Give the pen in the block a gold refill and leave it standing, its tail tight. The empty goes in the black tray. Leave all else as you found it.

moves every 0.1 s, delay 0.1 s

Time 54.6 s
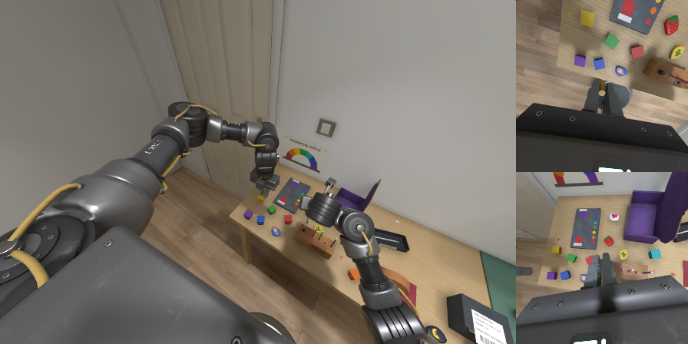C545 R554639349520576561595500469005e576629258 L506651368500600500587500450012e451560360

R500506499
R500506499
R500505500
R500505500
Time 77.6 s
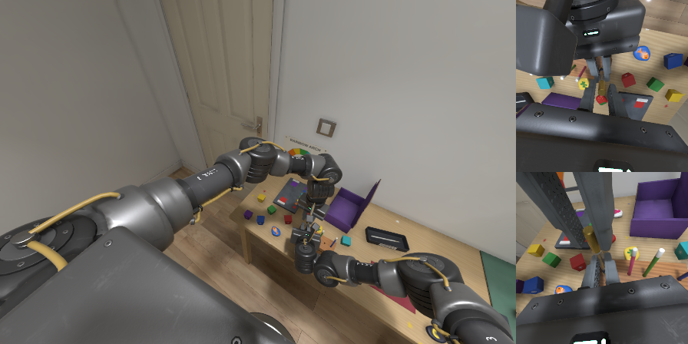C545 R554681349526550582595500470011e593607275 L553667347500600500416500554022e497577341

L500499500500443500500
L500500500500443500500e501503499
L499501500500443500500e501499500
L500499500500443500500
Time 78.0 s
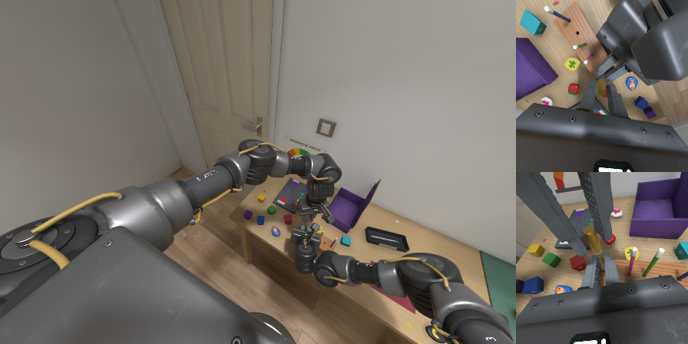C545 R554681349526550583595500470011e593607275 L553668347500600500404500474022e497578341

L500499500500443500500e500500500
L500500500500443500500e501497500
L501500500500443500500e501499499
L500500499499443500500e501502499
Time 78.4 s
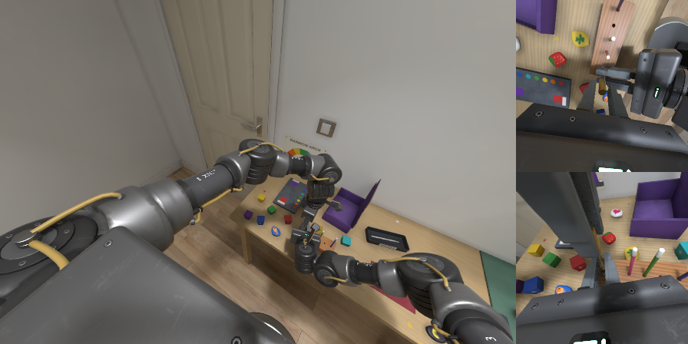C545 R554681349526550582595500470011e593607275 L553667347500600501454501411022e497577341

L499500499500442500500e500499500
L500500500500446500500
L500500500500465500500
hold
